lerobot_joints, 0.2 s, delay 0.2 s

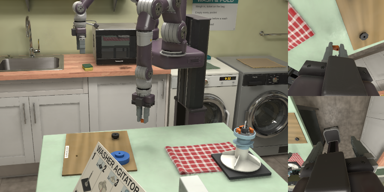R joints -3 23 14 99 0 43 3, 459 -167 356, 0 0 -100, 0 -100 0, 94. L joints 38 23 63 95 -2 -1 8, 264 347 129, 0 0 -100, 69 -72 0, 23. Torso joints 938. Base. Camera 734 1714 761, -31 -89 -34, -95 32 2
{"right_j1.pos": -3.2, "right_j2.pos": 23.1, "right_j3.pos": 14.2, "right_j4.pos": 99.2, "right_j5.pos": -0.3, "right_j6.pos": 43.3, "right_j7.pos": 3.4, "right_grip.pos": 100, "left_j1.pos": 37.9, "left_j2.pos": 23.2, "left_j3.pos": 62.7, "left_j4.pos": 94.6, "left_j5.pos": -1.9, "left_j6.pos": -0.9, "left_j7.pos": 7.7, "left_grip.pos": 25, "t1.pos": 937.8, "forward.pos": 0.0, "left.pos": 0.0, "turn_left.pos": 0.0}

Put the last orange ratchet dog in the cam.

{"right_j1.pos": -3.2, "right_j2.pos": 22.9, "right_j3.pos": 14.1, "right_j4.pos": 99.2, "right_j5.pos": -0.4, "right_j6.pos": 43.5, "right_j7.pos": 3.4, "right_grip.pos": 100, "left_j1.pos": 59.8, "left_j2.pos": 20.6, "left_j3.pos": 55.8, "left_j4.pos": 101.2, "left_j5.pos": 0.9, "left_j6.pos": 2.1, "left_j7.pos": -8.6, "left_grip.pos": 0, "t1.pos": 936.3, "forward.pos": 0.1, "left.pos": 0.0, "turn_left.pos": 0.0}
